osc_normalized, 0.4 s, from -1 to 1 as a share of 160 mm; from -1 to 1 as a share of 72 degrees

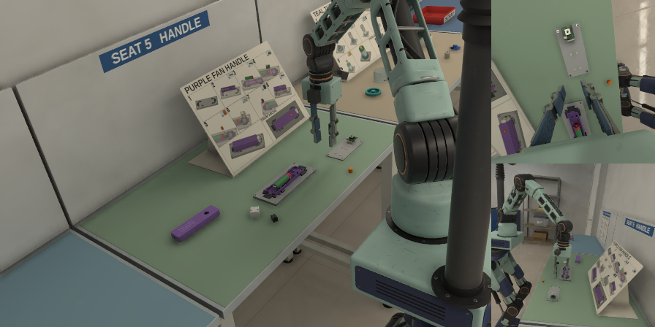R 474 -343 75, 0 1 -100, -100 0 0, 39. Base. Camera -246 725 785, 60 -61 -51, -76 -63 -14

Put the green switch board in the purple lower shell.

[-0.093, -0.559, -0.025, 0.000, 0.000, 0.000, 0.43, 0.000, 0.000, 0.000]
